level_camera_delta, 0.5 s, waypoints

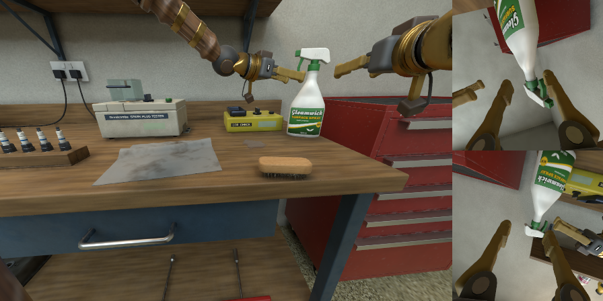R 295 -35 387, 10 10 99, -99 0 10, 60. L 197 -29 520, 95 18 25, -25 0 97, 56. Camera 1021, 0 37 93, 100 1 0

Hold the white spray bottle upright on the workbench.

R500500500 L550510513
